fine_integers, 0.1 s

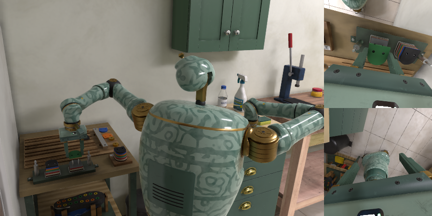R 432 -129 936, 0 0 -100, 0 -100 0, 110. L -64 512 951, 0 0 -100, -81 58 0, 53. Base. Camera -859 -369 1564, 83 46 -33, 49 -87 2
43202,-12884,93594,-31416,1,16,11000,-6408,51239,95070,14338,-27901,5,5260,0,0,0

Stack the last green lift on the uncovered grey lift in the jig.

43219,-12889,93591,-31420,0,12,11000,-6661,51077,94340,14345,-27865,-13,4754,-8,3,2
